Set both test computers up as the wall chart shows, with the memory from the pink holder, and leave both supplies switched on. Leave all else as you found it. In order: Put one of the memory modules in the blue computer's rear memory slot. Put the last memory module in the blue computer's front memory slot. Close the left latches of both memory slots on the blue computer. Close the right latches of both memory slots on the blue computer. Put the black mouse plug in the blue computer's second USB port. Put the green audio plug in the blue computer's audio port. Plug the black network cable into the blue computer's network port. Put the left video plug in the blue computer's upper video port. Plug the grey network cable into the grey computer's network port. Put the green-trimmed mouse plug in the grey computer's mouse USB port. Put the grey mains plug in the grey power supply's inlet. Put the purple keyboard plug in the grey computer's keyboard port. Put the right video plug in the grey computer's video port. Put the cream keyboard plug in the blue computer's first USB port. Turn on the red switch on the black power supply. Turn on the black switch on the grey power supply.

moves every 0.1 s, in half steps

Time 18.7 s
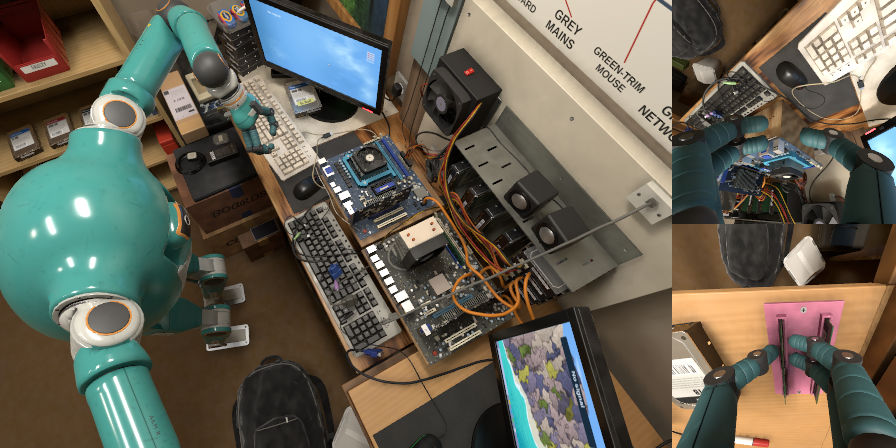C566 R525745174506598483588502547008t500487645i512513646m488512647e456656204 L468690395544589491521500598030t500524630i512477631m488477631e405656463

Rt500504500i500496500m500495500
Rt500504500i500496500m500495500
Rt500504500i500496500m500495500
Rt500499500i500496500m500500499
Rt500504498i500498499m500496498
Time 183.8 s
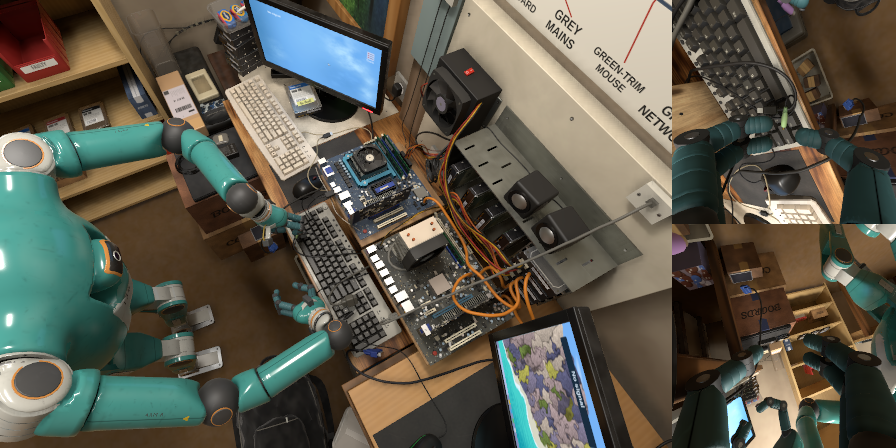C566 R476757311438553558423471443044t500468646i512529647m488529647e449714241 L479735351539592506408539505022t500520629i512481630m488481631e404694400

hold
hold
hold
hold
hold
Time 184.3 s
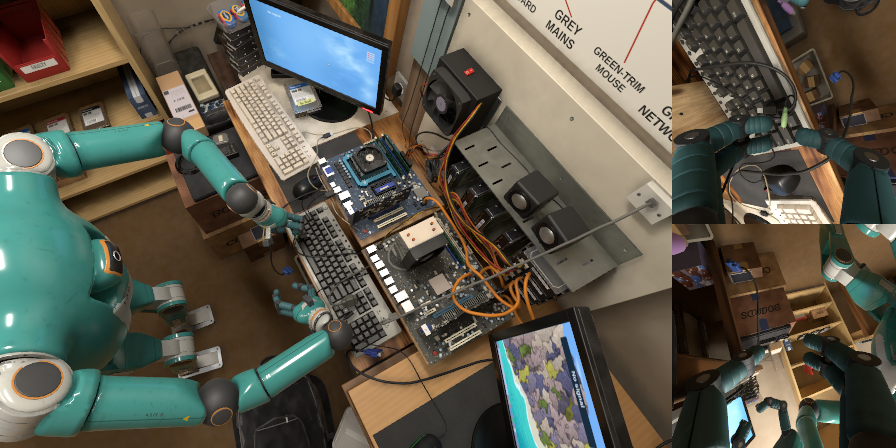C566 R476757311438553558423471443042t500470645i512529647m488529647e449714241 L479735351539592506408539505022t500520629i512481630m488481631e404694400

hold
hold
hold
Rt500495500
hold
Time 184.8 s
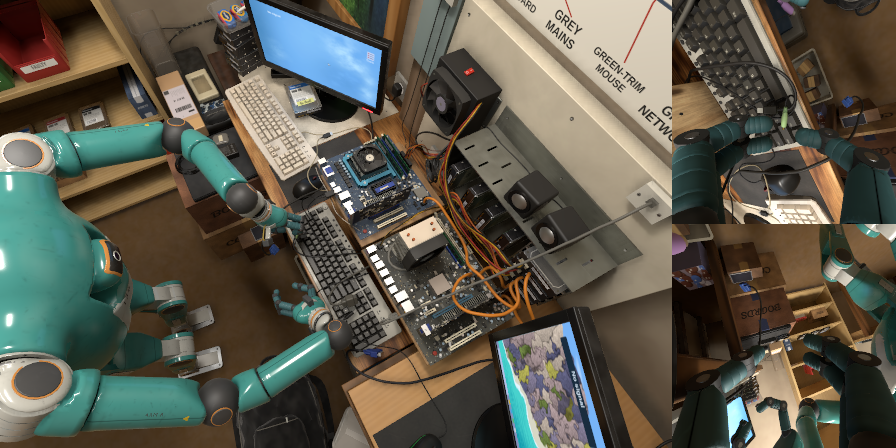C566 R476757311438553558423471443042t500470645i512529647m488529647e449714241 L479735351539592506408539505022t500520629i512481630m488481631e404694400

hold
hold
hold
Rt500495500
hold
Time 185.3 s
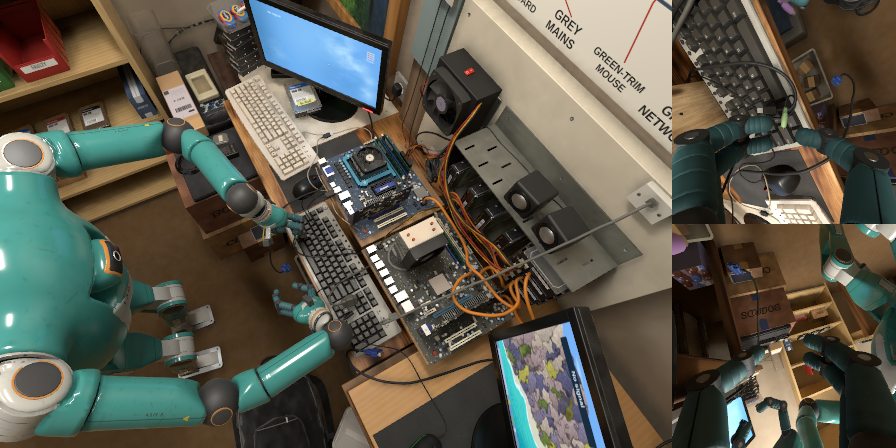C566 R476757311438553558423471443042t500470645i512529647m488529647e449714241 L479735351539592506408539505022t500520629i512481630m488481631e404694400

hold
hold
Rt500495500
hold
hold
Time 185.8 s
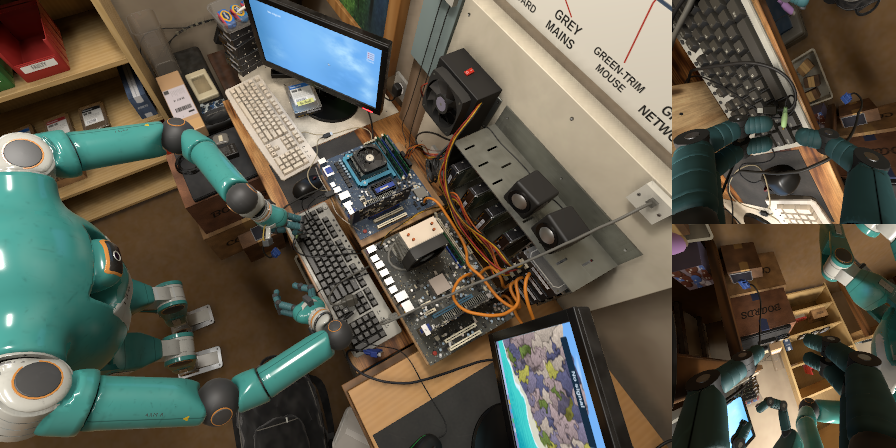C566 R476757311438553558423471443043t500469646i512529647m488529647e449714241 L479735351539592506408539505022t500520629i512481630m488481631e404694400

hold
Rt500495500
hold
hold
hold
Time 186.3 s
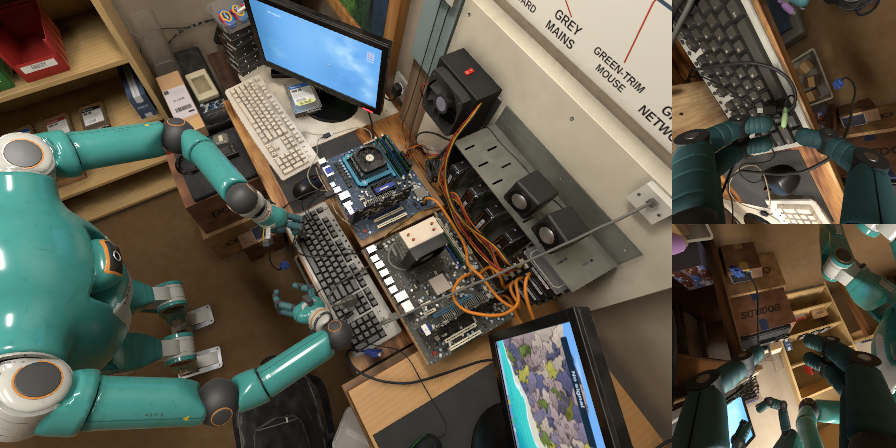C566 R476757311438553558423471443043t500469646i512529647m488529647e449714241 L479735351539592506408539505022t500520629i512481630m488481631e404694400

hold
hold
Rt500495499
hold
hold
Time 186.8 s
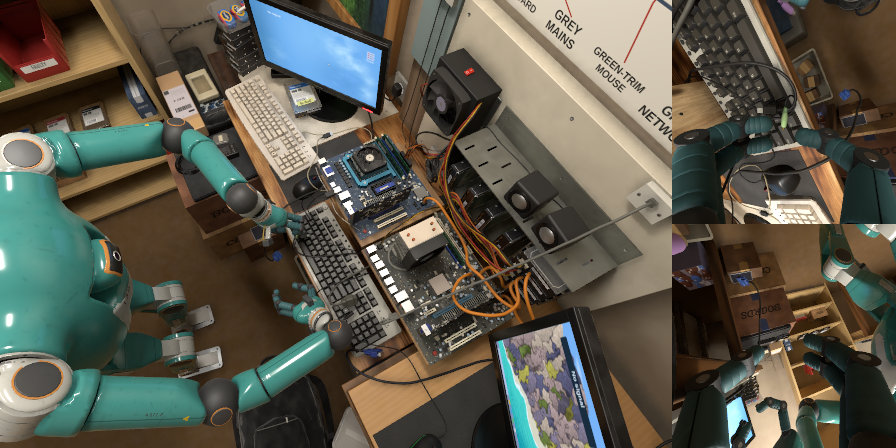C566 R476757311438553557423471443042t500470645i512529647m488529647e449714241 L479735351539592506408539505022t500520629i512481630m488481631e404694400

hold
hold
Rt500494500
hold
hold
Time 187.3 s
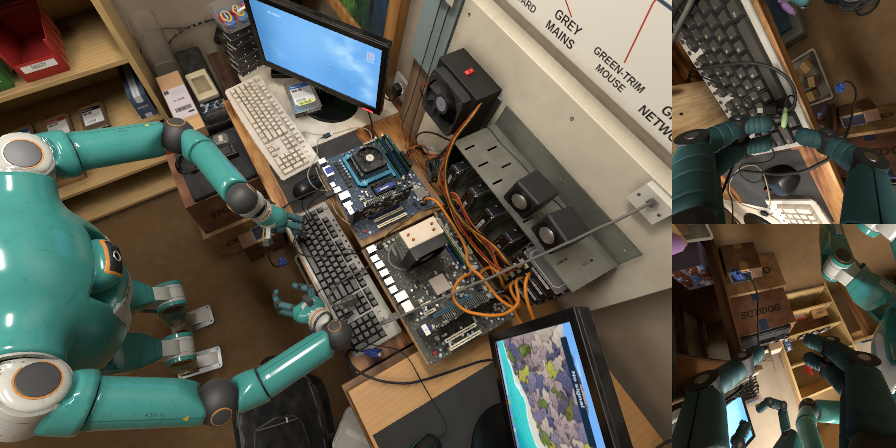C566 R476757311438553558423471443042t500470645i512529647m488529647e449714241 L479735351539592506408539505022t500520629i512481630m488481631e404694400

hold
hold
Rt500494501
hold
hold
